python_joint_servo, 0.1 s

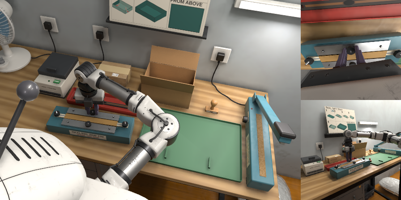R joints 34 98 -81 106 101 -96 -120, 689 164 82, -1 0 -100, 23 -97 -1, 25. Torso joints 505. Base. Camera 58 -219 945, 66 14 -74, 26 -97 5
arm.servo_j([0.592, 1.709, -1.417, 1.853, 1.754, -1.676, -2.091])
arm.gripper.move(0.025)
torso.move(0.505)
base.move(0.000, 0.000, 0.000)

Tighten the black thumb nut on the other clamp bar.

arm.servo_j([0.594, 1.744, -1.440, 1.853, 1.781, -1.650, -1.576])
arm.gripper.move(0.015)
torso.move(0.504)
